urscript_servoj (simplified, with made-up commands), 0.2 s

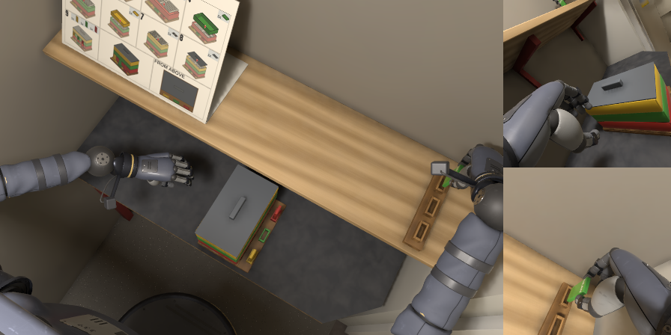R joints 59 36 -19 67 43 -76 3, 715 -392 1261, 10 7 -99, 99 0 10, 15, tips 15 25 124, 15 66 125, 6 45 63, -10 43 56, -22 42 52. L joints 18 51 -53 91 118 -22 -80, 470 169 954, 22 -34 -91, -49 77 -41, 37, tips 15 -21 124, 21 -73 125, 4 -73 125, -13 -73 122, -28 -75 109. Torso joints 930. Base. Camera 226 -166 2115, 31 16 -94, 51 -86 3
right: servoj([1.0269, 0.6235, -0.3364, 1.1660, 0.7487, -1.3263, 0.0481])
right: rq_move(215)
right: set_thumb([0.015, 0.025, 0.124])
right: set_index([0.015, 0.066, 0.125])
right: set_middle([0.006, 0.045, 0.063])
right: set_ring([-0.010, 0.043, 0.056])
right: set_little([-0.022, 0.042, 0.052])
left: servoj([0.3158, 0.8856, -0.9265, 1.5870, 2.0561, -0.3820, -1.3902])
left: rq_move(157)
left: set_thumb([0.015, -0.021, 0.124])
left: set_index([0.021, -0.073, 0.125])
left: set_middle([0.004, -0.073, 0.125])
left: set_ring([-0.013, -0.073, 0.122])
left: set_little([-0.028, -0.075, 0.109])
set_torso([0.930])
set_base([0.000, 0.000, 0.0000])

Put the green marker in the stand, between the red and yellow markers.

right: servoj([1.0378, 0.6229, -0.3374, 1.1633, 0.7491, -1.3340, 0.0477])
right: rq_move(255)
right: set_thumb([0.015, 0.033, 0.123])
right: set_index([0.016, 0.058, 0.124])
right: set_middle([0.006, 0.045, 0.064])
right: set_little([-0.021, 0.041, 0.052])
